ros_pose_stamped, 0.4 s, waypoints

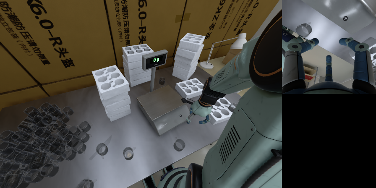R 221 -224 957, -1 -1 -100, 12 -99 1, 62, tips 0 -39 146, 34 20 146, -34 19 146. Base. Head -22 47. Camera 47 180 1505, 63 -26 -73, -38 -93 0
pose: {position: {x: 0.2206, y: -0.2242, z: 0.9572}, orientation: {x: 0.998, y: 0.061, z: -0.005, w: 0.005}}
gripper: {position: 0.0624}
thumb: {thumb_x: 0.0000, thumb_y: -0.0393, thumb_z: 0.1463}
index: {index_x: 0.0339, index_y: 0.0197, index_z: 0.1462}
middle: {middle_x: -0.0341, middle_y: 0.0192, middle_z: 0.1464}
base: {forward: 0.0000, left: 0.0000, turn_left: 0.000}
head: {pan: -0.387, tilt: 0.820}

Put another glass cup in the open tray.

pose: {position: {x: 0.2848, y: -0.0840, z: 0.9616}, orientation: {x: 0.996, y: 0.093, z: -0.002, w: 0.001}}
gripper: {position: 0.0617}
thumb: {thumb_x: 0.0000, thumb_y: -0.0387, thumb_z: 0.1462}
index: {index_x: 0.0341, index_y: 0.0199, index_z: 0.1462}
middle: {middle_x: -0.0338, middle_y: 0.0191, middle_z: 0.1464}
